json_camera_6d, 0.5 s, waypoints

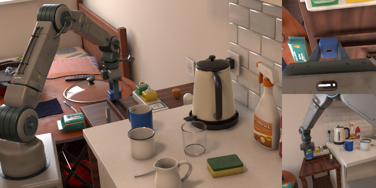R -112 0 2001, 8 91 40, 35 35 -87, 45. Camera 814, -7 -92 -39
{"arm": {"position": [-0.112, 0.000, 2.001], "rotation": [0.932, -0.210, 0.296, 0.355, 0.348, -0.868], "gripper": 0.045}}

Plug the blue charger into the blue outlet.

{"arm": {"position": [-0.049, -0.049, 1.937], "rotation": [0.931, -0.211, 0.298, 0.357, 0.349, -0.867], "gripper": 0.035}}
